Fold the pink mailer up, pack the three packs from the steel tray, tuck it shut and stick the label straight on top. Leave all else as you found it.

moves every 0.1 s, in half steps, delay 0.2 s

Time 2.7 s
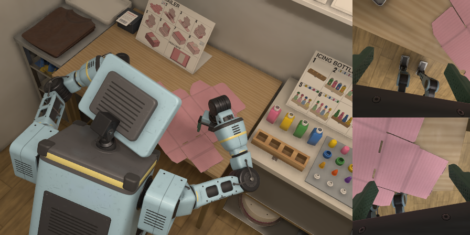C554 R565834465500600500593500463110e589810398 L465829512500600500593500463110e396805498

hold
B504500494
B515498480
B529496461
B539495448
B543495444
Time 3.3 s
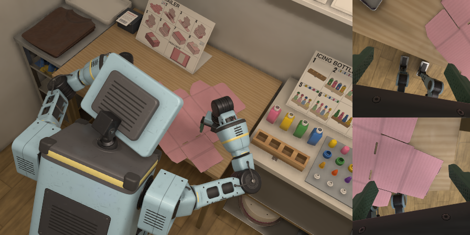C554 R570833463500600500591500459110e591810397 L472829514500600500591500459110e400805502

B539495448
B530496459
B516498478
hold
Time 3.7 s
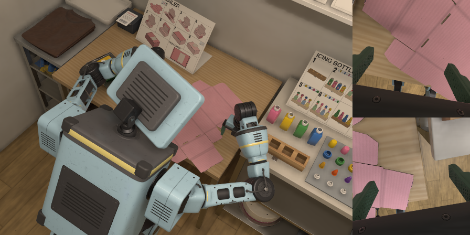C554 R593834458500600500584500445110e602810389 L504830524500600500584500445110e431805522

hold
hold
hold
hold
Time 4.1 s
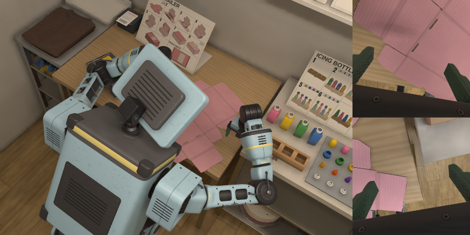C554 R595833457500600500582500443110e604810386 L508829524500600500582500443110e438805527

hold
hold
R466508504502484499477e502492499 L517516508500512500485e504486501
R432518509504470501460e504484501 L534534515500524500471e506474500
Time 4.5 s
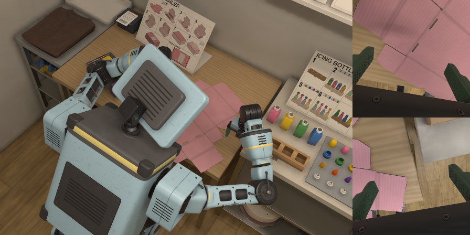C554 R596834457500600500582500443110e604810386 L508829525500600500582500443110e438805526

R420522511504464501460e504480505 L538538518500530500500e515470500
R420520511504462501460e503478510 L538538518500530500477e518474499
R420520511504462501466e502476516 L538540516500530500500e523488493
R420520511502464501460e498488523 L536542517502528499493
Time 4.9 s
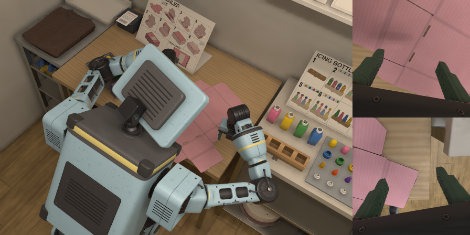C554 R582837458500600502593501462067e605807387 L515836528500600500571500430074e440801527

R420522511503464503471e492504531 L529546513501522498500
R422524510505464503469 L519554509499516498500
R429532508504466501500 L510560505
R441546506502472501500 L504562501
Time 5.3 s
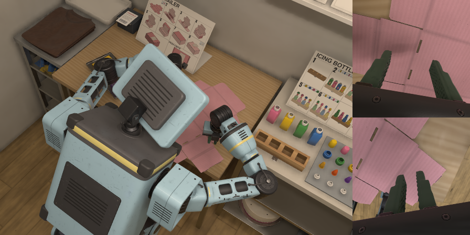C554 R565842460498600505599503489011e604805392 L522846531500600500557500418060e446801525

R466568506501484502500 L502552501
R487582504 L500540500
R498570501 L500530500
R499544498 L500522500
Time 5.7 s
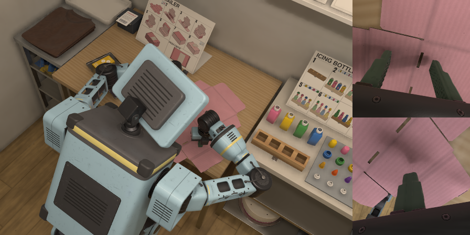C554 R554854462496600505600504506000e602811397 L523858531500600500555500417060e446807524

R502520499 L500510500
R502514499
R502514499500500500500
hold
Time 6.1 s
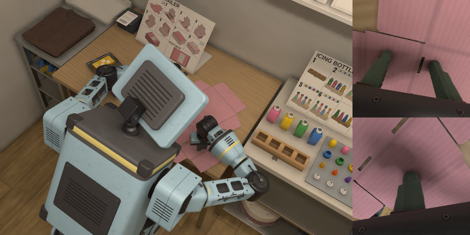C554 R554861462496600506600504506000e601816396 L523861531500600500555500417060e446809523

R504514499500498500500 L497508497500498500500
R516512506500486500500 L479508485500484500500
R532508511500472500500 L460508470499468502500
R544510516499464498500 L452508462499462502500e453510511
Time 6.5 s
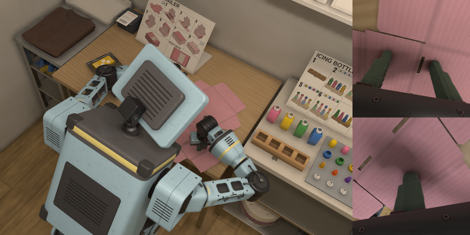C554 R554861462496600506600504508000e601816395 L522861531501600501557500418060e446809523

R545510520499462498500e506486498 L452510457499460502500e455510509
R545508525499460498500 L454510455498460501500e458514506
R541510528500462500500 L458510456498464501500
R524510518500474500500 L473510470499478502500
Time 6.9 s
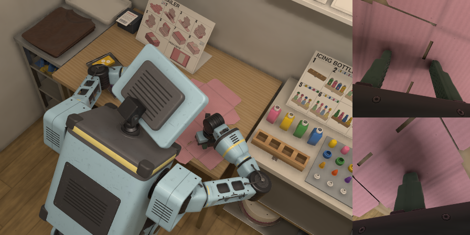C554 R562860465495600505594503534000e602813395 L513861523501600501577500437060e437811525

hold
R507508504 L497510497496498501500
hold
R505508503
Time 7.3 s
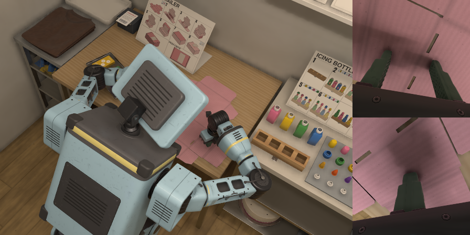C554 R565861468494600503588504548000e602812396 L509861518501600501585500447060e432813526

hold
R504510501502498499500 L494510493499496502500
R504510501502494499500 L484512482499490502500
R504512501500490500500 L479512471498486501500
R505512503499486498500 L476512465498486501500
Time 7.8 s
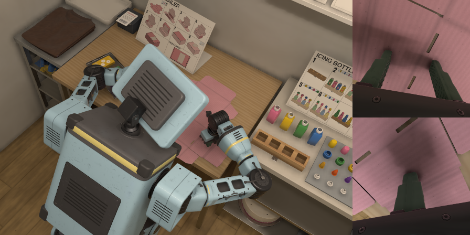C554 R566861468494600504587504549000e602812396 L508861518500600501586500449060e432813526

R505512503499484498500 L476514465499486502500
R503512503500484500500 L476514465499486502500
R502512501500488500500 L480514473498488501500
R502512501500494500500 L489514482
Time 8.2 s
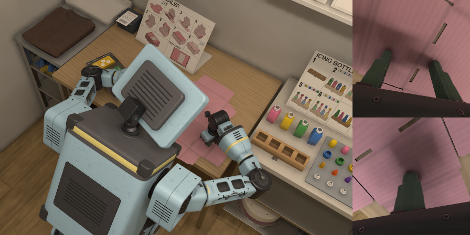C554 R566861468494600503582503557000e602812396 L504861512500600501591500458060e429814526

hold
hold
R474488491503496497500 L496496495
R444468481506492492500 L503482503496504501500e504480505
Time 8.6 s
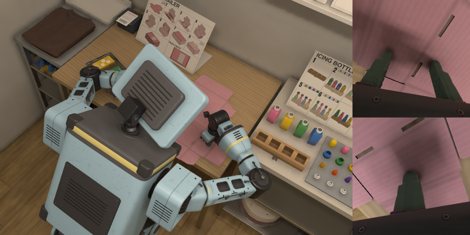C554 R566861468494600503579503561000e602812397 L502861509501600501593500462060e427815526

R416470474509490487500 L540478551498528501500e526442511
R399490473512488484500 L573490594500550500500e554430507
R392502473512484482500 L560516578500538500500e546466499
R390504473512484482500 L526538534500516500500
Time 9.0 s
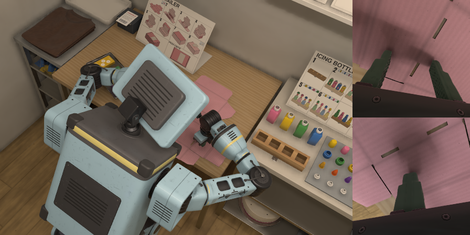C554 R555856465499600506576496565000e601811399 L505858512500600500589500454060e430810527

R384500473514484483500e456492592 L504534507
R386502472514484483500e446456609
R407510479510486485500e441444606
R425520486507490488500e437452591
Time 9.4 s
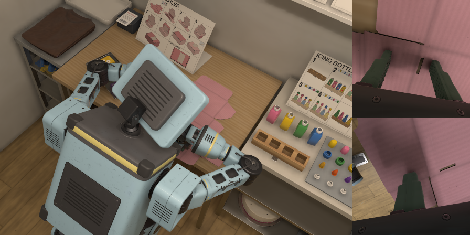C554 R531856458511598517566480572000e594812414 L513861523500600500580500440060e436806527

R458532498504494493500e458468556
R490542507e484496517
R505532509e501508498
hold
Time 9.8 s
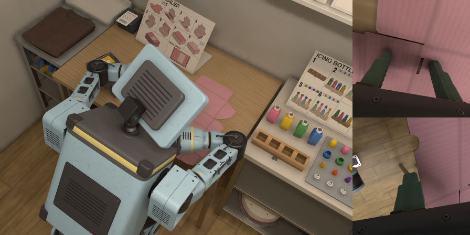C554 R515860454519595525558468575000e581802433 L513861523500600500580500440060e436806527

hold
hold
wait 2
R501502504
hold
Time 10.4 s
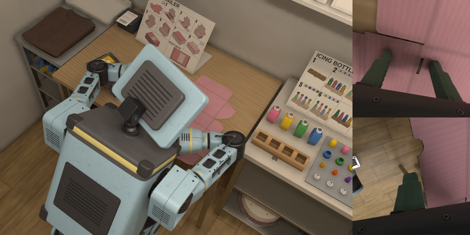C554 R515864455519595525558469576000e581803433 L513861523500600500580500440060e436806527

hold
R507498509
R510492514
R510480512
R509466510
R514450519497500503500
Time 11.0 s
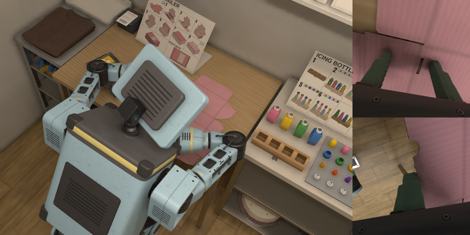C554 R516864457519595525558469576000e582802433 L513861523500600500580500440060e436806527

R520440527492500509500
R531436543487500512500
R542442559487500512500
R552464572492502509500
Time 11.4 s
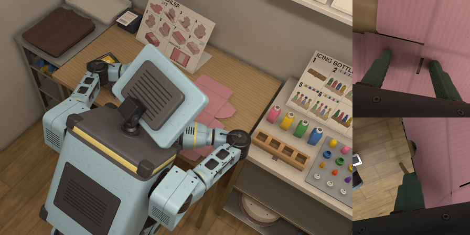C554 R519854459516596521558474577000e585796430 L513861523501600500580500440060e436806527

R559492581
R560522578e506506492
R555540569
R541546549
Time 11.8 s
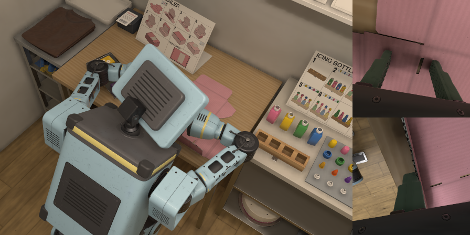C554 R528846472510599514560483578000e589792426 L513861523501600500580500441060e436806527

R525544530499500498500
R518538518
R515538515
R513540511
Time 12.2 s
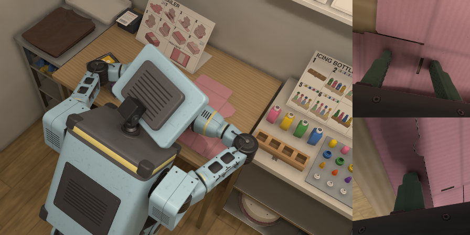C554 R535852482510599514560483578000e590795425 L513861523501600501580500440060e436806527

R511538509
R511536509
R508530506
R498498494
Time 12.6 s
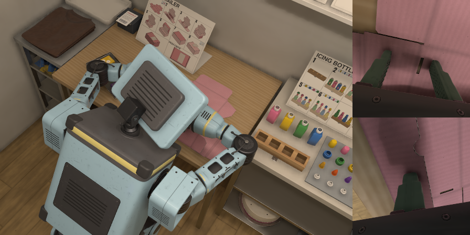C554 R536854483511598515559482578000e589796425 L513861523501600501580500440060e436806527

R488462479
R479436469e505460496
R484426473501504502519e505454494 L497518497
R529446498504530507500 L497500497
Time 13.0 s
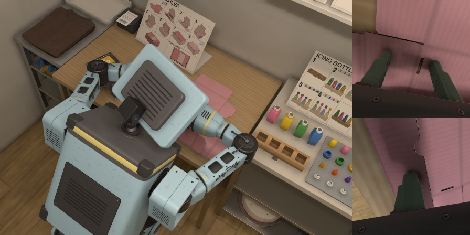C554 R535851481511598514560483578000e590795425 L513861523500600500580500440060e436806527

R576476526508560514529 L504482501500502500500
R598502545509574516500 L545478527509502493500
R601516554508574514514 L588486554515500487500
R601526563506574513500e507518488 L609496567519500486500
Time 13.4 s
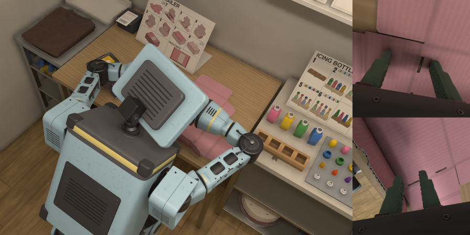C554 R541839481509598515576484562032e593789420 L513859523500600500580500440060e436805527

R600530565506574513514e500516500 L614498569520500484500
R598530566506574513500e495518510 L611498568520500484500e586488465
R596530566506574513514e488520518 L604502564520500484500e586490459
R597528568506574513500e479520529 L568514543514500490500
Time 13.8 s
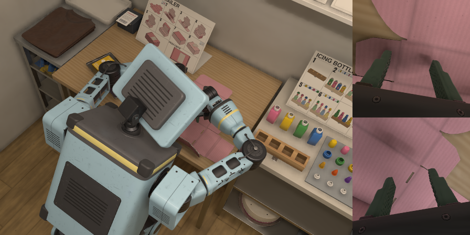C554 R562844494507599515599492511059e595793417 L534857536510599512580500439060e452803522

R595532564506570513507e474520534 L526534518507500496500
R580534560505554509500e468514540 L504528505
R564534557504538505500
R552538550503526503500
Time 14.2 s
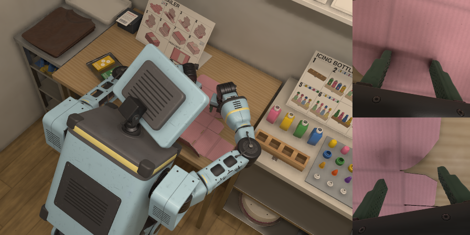C554 R583851508505599515591502458080e591798423 L549860545516596522580500439060e465803516

R532544532502514501500
R513540517
R502524508
hold
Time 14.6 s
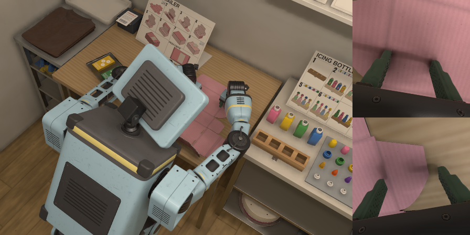C554 R594858518504599516579506439080e583801432 L549860545517596522580500439060e465803516

hold
R485504515500496500500 L500518500
R476502524 L500520500
R477496521 L500520500498500501500
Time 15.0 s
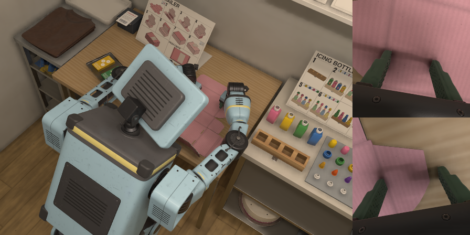C554 R595860518505599516579506439080e582802433 L549860545517596523580500439060e465803516

R490492509
R490484509
R489478512
R485472513
